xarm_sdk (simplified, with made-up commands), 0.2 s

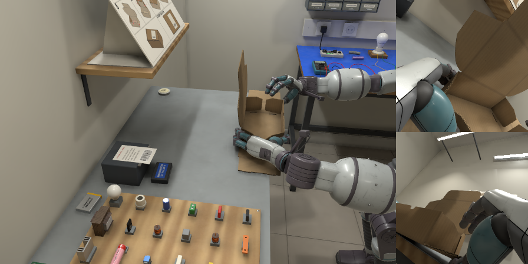R 522 -178 849, 63 66 -40, 28 29 92, 64, tips 22 18 153, 29 103 154, 5 103 154. L 571 72 838, -2 -97 -25, -100 1 2, 119, tips 21 25 145, 32 -141 147, 7 -137 151. Base. Camera 625 1035 1467, 14 -82 -55, -99 -17 -1
right.set_servo_cartesian([522.2, -178.0, 849.3, 113.8, -0.3, 136.2])
right.set_gripper_position(458)
right.move_thumb(22.3, 18.4, 153.3)
right.move_index(29.5, 102.6, 154.4)
right.move_middle(5.4, 103.1, 154.4)
left.set_servo_cartesian([570.9, 72.4, 837.5, 174.7, -75.6, -85.4])
left.set_gripper_position(850)
left.move_thumb(21.3, 25.2, 144.8)
left.move_index(32.2, -140.7, 147.1)
left.move_middle(7.5, -137.1, 150.7)
base.move(0.0, 0.0, 0.0)

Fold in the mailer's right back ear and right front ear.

right.set_servo_cartesian([520.6, -175.9, 832.4, 115.3, -0.5, 135.5])
right.set_gripper_position(454)
right.move_index(29.5, 102.8, 154.4)
right.move_middle(5.4, 103.2, 154.4)
left.set_servo_cartesian([570.9, 73.1, 837.0, 177.1, -75.9, -88.2])
left.move_thumb(12.1, 4.7, 150.5)
left.move_index(30.0, -124.8, 152.7)
left.move_middle(7.3, -129.4, 152.2)
base.move(0.0, 0.1, 0.0)
